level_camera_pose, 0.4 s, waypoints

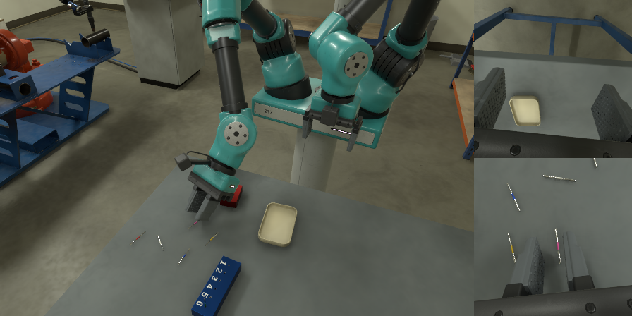R -86 537 493, -45 75 -48, -73 0 68, 24. L 213 436 631, 0 100 0, 88 0 -48, 94. Camera 574, 0 62 78, 100 0 0
R479634373455575452427500568024 L553609408500600500588500452094

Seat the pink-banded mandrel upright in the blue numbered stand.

R479638374455575452428501569016
